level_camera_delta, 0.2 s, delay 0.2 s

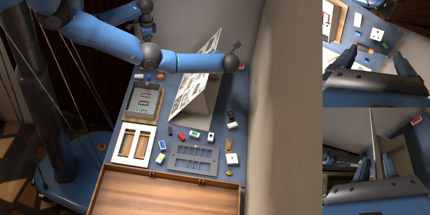R 228 1134 1285, -15 58 80, 84 51 -21, 36. L -71 1233 1493, 0 100 0, -14 0 99, 94. Base. Camera 2214, 0 75 66, 100 0 0

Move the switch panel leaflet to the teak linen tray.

R498508512500500500500 L500500500 B500500500
